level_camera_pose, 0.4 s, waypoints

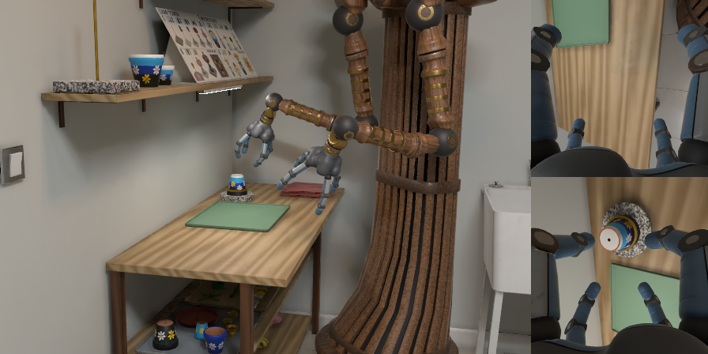R -66 453 2916, -38 90 20, 44 37 -82, 102, tips 0 -61 179, 61 0 179, 0 61 179, -61 0 179. L 152 447 2200, -38 79 48, 87 13 48, 195, tips 0 110 179, 110 0 179, 0 -110 179, -110 0 179. Base. Camera 1459, 0 18 98, 100 -1 0
R484613979462590520544537418102t500500500i500500500m500500500r500500500 L538612800462579548587513548195t500500500i500500500m500500500r500500500 B500500500

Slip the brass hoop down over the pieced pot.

done
